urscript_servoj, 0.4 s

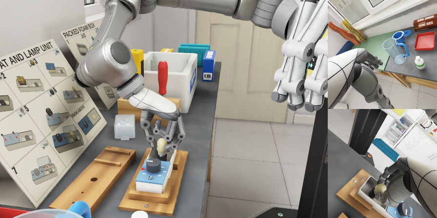R joints 91 50 -109 82 -35 71 65, 554 -132 68, 0 -2 -100, -78 62 -1, 16, tips 16 35 133, 26 68 135, 6 66 134, -11 46 61. L joints 62 54 -18 120 63 -115 55, 618 269 339, 0 0 -100, -100 0 0, 104, tips 9 10 133, 25 -112 135, 6 -113 135, -11 -113 131. Torso joints 581. Base. Camera 947 449 443, -52 -76 -38, -82 57 0
servoj([1.5907, 0.8750, -1.9054, 1.4253, -0.6110, 1.2400, 1.1315]) # right
rq_move(216) # right
set_thumb([0.016, 0.035, 0.133]) # right
set_index([0.026, 0.068, 0.135]) # right
set_middle([0.006, 0.066, 0.134]) # right
set_ring([-0.011, 0.046, 0.061]) # right
servoj([1.0903, 0.9351, -0.3089, 2.1027, 1.0943, -2.0148, 0.9580]) # left
rq_move(0) # left
set_thumb([0.009, 0.010, 0.133]) # left
set_index([0.025, -0.112, 0.135]) # left
set_middle([0.006, -0.113, 0.135]) # left
set_ring([-0.011, -0.113, 0.131]) # left
set_torso([0.581])
set_base([0.000, 0.000, 0.0000])

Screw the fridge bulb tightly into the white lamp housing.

servoj([1.6497, 1.1010, -2.0385, 1.7720, -0.5677, 0.5455, 1.8144]) # right
rq_move(253) # right
set_thumb([0.016, 0.051, 0.128]) # right
set_index([0.025, 0.059, 0.132]) # right
set_middle([0.006, 0.060, 0.131]) # right
set_ring([-0.011, 0.045, 0.061]) # right
servoj([1.0960, 0.9349, -0.3100, 2.0980, 1.0958, -2.0169, 0.9566]) # left
set_torso([0.579])
